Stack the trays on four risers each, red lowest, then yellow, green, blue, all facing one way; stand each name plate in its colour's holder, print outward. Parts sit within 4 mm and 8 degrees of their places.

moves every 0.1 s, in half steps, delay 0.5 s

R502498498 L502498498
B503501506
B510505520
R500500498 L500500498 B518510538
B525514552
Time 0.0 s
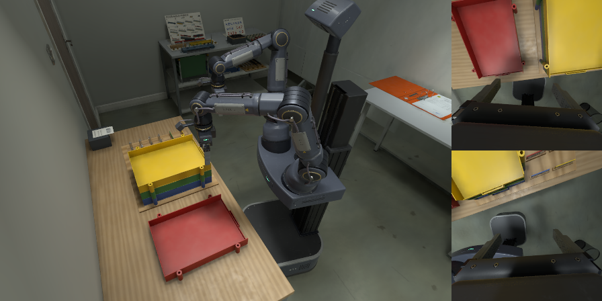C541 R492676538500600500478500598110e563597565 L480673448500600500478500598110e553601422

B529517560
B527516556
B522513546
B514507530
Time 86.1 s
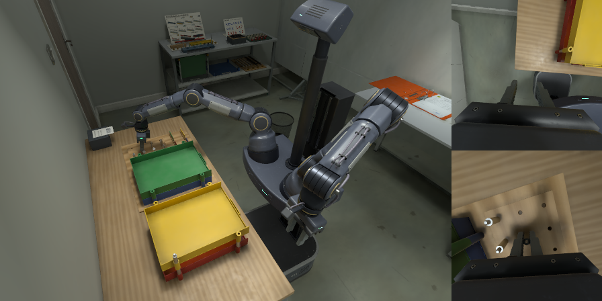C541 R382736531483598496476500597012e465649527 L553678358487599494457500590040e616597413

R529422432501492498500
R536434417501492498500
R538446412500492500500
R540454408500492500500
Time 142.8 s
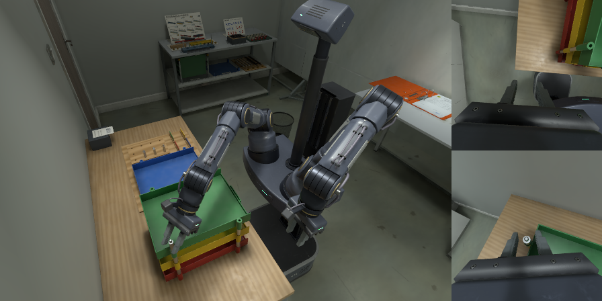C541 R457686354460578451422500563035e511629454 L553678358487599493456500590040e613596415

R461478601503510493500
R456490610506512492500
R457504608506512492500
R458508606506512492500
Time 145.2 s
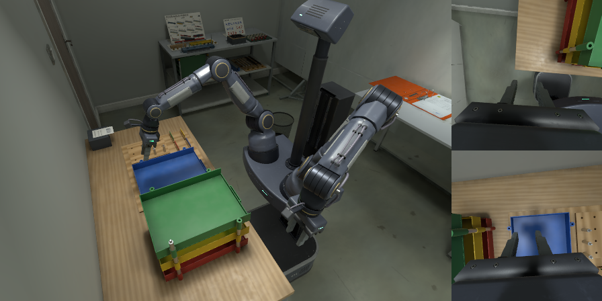C541 R410692468472595483457504590035e492610511 L553678358487599493456500590040e613596415

R465548596505512494500
R464552593505510494500
R466560590503510493500
R469564583502510495500
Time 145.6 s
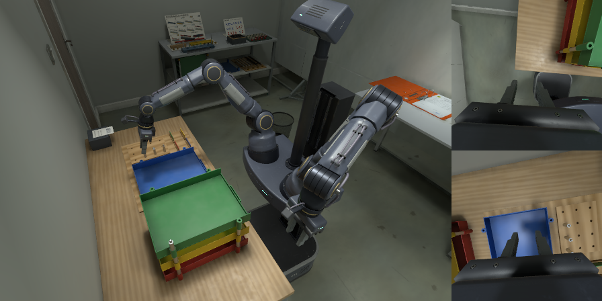C541 R401701488476596488464503593035e485616516 L553678358487599493456500590040e613596415

R475566570503508497500
R484560545503504497500
R493540521
R499516506
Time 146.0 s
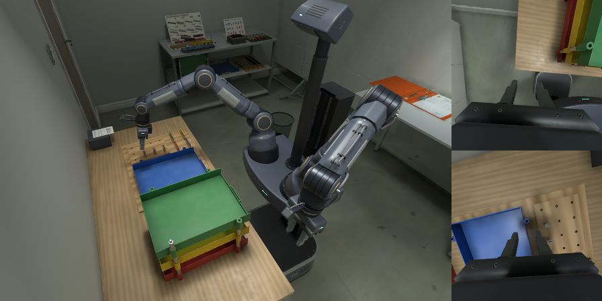C541 R393712508481598493472501596035e476625520 L553678358487599493456500590040e613596415

hold
hold
R501500498
R500520500
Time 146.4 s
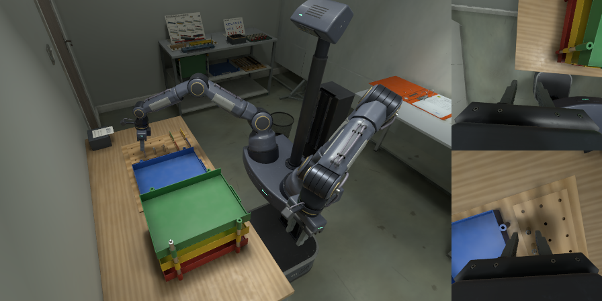C541 R389725519484599496476500597035e470635523 L553678358487599493456500590040e613596415

R500540500
R500552500
R502548501
R502528501
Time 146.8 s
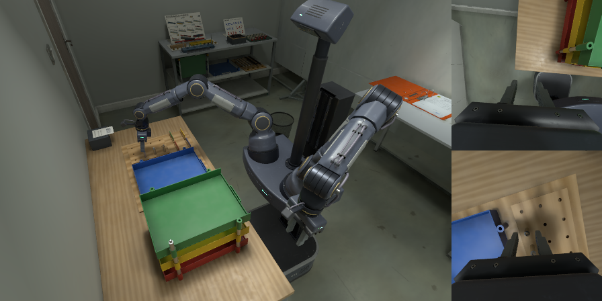C541 R389725519483599496476500597035e470636523 L553678358487599493456500590040e613596415

R502508501
hold
hold
R503498499500500500464
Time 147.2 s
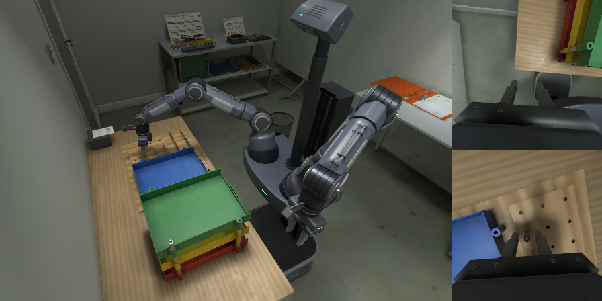C541 R388735519483599496476500597035e467641523 L553678358487599493456500590040e613596415

hold
hold
hold
hold
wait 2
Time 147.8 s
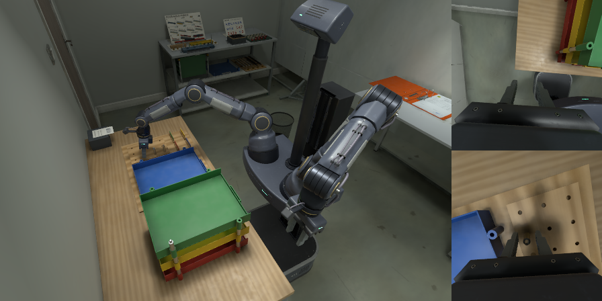C541 R388736518483599496476500597035e467641523 L553678358487599493456500590040e613596415

hold
hold
hold
R502486501
